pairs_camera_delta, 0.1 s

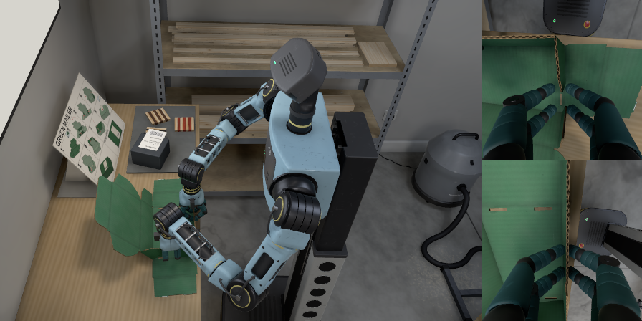R -172 190 1606, -6 71 70, 99 -4 14, 0, tips 19 -2 129, 19 12 128, -19 13 128, -19 -1 127. L -226 294 1488, -9 59 80, 13 81 -58, 14, tips 19 13 131, 19 -17 131, -19 -16 131, -19 16 131. Base. Camera 1324, 6 -71 -70

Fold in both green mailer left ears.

R: position x=-1 y=+3 z=+4 rotation rx=+0.2 ry=-0.2 rz=-0.2 thumb thumb_x=+0 thumb_y=+4 thumb_z=-2 index index_x=+0 index_y=-14 index_z=-7 middle middle_x=+0 middle_y=-12 middle_z=-5 ring ring_x=+0 ring_y=+11 ring_z=-6 | L: position x=-1 y=-1 z=+2 grip=-9 thumb thumb_x=+0 thumb_y=-6 thumb_z=+0 index index_x=+0 index_y=+4 index_z=+0 middle middle_x=+0 middle_y=+5 middle_z=+0 ring ring_x=+0 ring_y=-5 ring_z=+0
